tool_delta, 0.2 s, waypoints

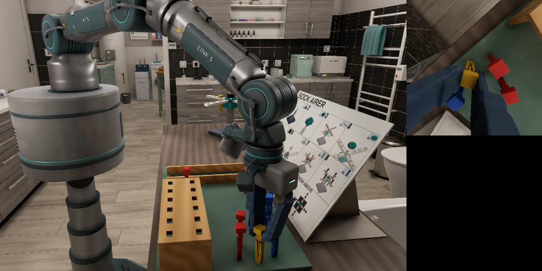R 105 336 455, 0 100 0, -63 0 78, 18. Base. Camera 413, 0 31 95, 100 1 0

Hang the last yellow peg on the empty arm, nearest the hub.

R500500470499500500482 B501500500
